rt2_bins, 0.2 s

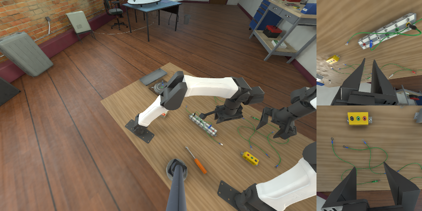R 398 -294 118, 1 1 -100, 1 100 1, 75. L 324 -63 113, 17 -23 -96, 79 61 -1, 22. Camera -99 42 637, 49 34 -80, 57 -82 0

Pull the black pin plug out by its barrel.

0 128 128 128 128 128 128 0 138 142 128 129 130 175 179
